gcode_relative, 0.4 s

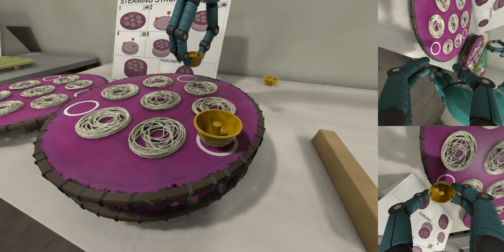R 519 -9 915, 15 14 -98, -71 71 -1, 38, tips 0 -28 145, 12 27 147, -12 27 147. L 397 542 931, 15 -69 -71, 15 -69 71, 45, tips 0 31 146, 12 -30 147, -12 -30 147. Base. Head 0 38. Camera 188 0 973, 79 0 -62, 0 -100 0

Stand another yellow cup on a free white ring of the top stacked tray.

T1 G91 G1 X-2.9 Y10.8 Z-2.3 A0.4 B0.1 C0.2 S22.8
T2 G91 G1 X0.0 Y0.0 Z0.0 A0.0 B0.0 C0.0 S44.9
